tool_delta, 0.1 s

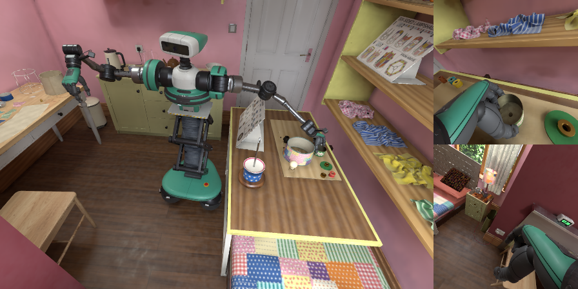R -646 499 940, 16 99 -3, -9 -1 -100, 39, tips 15 10 125, 15 83 126, 6 44 74, -10 40 66, -21 39 59. L 718 876 1030, 24 92 -32, -80 0 -60, 44, tips 15 -6 125, 15 -85 125, 6 -44 72, -10 -40 64, -21 -39 58. Base. Camera 1705, 2 64 77, 100 -3 0

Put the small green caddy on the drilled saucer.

R500500500500500500501t500500500i500501500m500500500r500500500l501500500 L505500488500500500485t501488500i500511500m500500497r500500497l501500498 B500500500
